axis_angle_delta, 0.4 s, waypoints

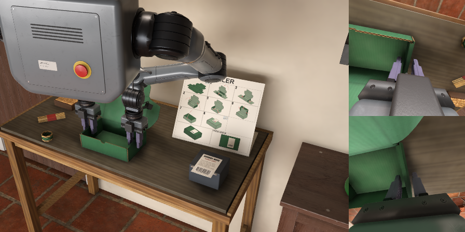R 285 -45 71, 1 1 -100, -21 -98 -1, 30. L 331 172 68, 0 0 -100, 21 98 0, 30. Base. Camera -844 -468 927, 83 19 -52, 24 -97 2

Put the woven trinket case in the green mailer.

right position: -0.7 -0.9 5.6; rotation: 0.06 0.10 -0.99 3.5
left position: 0.4 0.9 5.4; rotation: 0.26 -0.12 0.96 3.2
base: 0.0 0.0 0.0
